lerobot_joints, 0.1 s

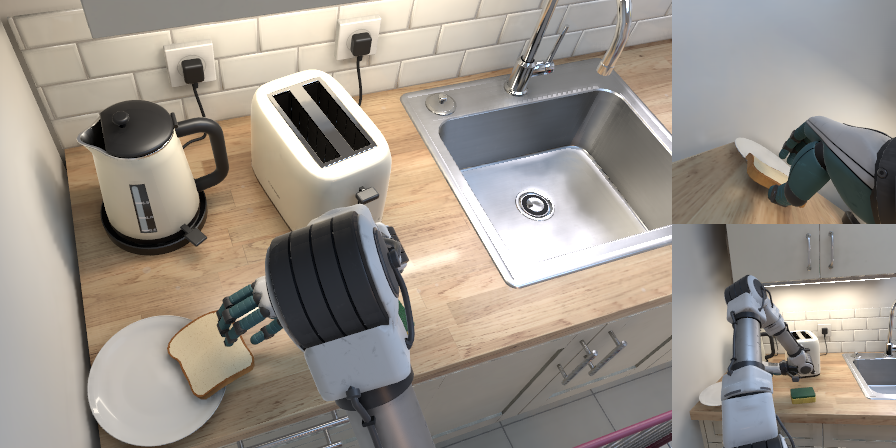R joints 71 43 -36 117 -98 -108 20, 412 -546 52, 68 7 -73, 73 7 68, 39, tips 16 19 125, 21 73 125, 4 73 125, -12 74 122. Camera 471 -159 877, -25 -53 -81, -94 33 8
{"j1.pos": 71.3, "j2.pos": 42.6, "j3.pos": -36.0, "j4.pos": 117.0, "j5.pos": -98.0, "j6.pos": -108.3, "j7.pos": 20.5, "grip.pos": 41, "thumb_x.pos": 15.5, "thumb_y.pos": 19.2, "thumb_z.pos": 124.8, "index_x.pos": 21.0, "index_y.pos": 73.2, "index_z.pos": 125.3, "middle_x.pos": 4.3, "middle_y.pos": 73.3, "middle_z.pos": 125.4, "ring_x.pos": -12.1, "ring_y.pos": 74.1, "ring_z.pos": 121.7}

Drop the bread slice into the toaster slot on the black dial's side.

{"j1.pos": 71.3, "j2.pos": 42.8, "j3.pos": -36.0, "j4.pos": 117.0, "j5.pos": -97.7, "j6.pos": -108.1, "j7.pos": 20.4, "grip.pos": 39, "thumb_x.pos": 15.0, "thumb_y.pos": 21.2, "thumb_z.pos": 124.8, "index_x.pos": 21.2, "index_y.pos": 71.9, "index_z.pos": 125.4, "middle_x.pos": 4.3, "middle_y.pos": 72.3, "middle_z.pos": 125.4, "ring_x.pos": -12.2, "ring_y.pos": 73.0, "ring_z.pos": 121.7}
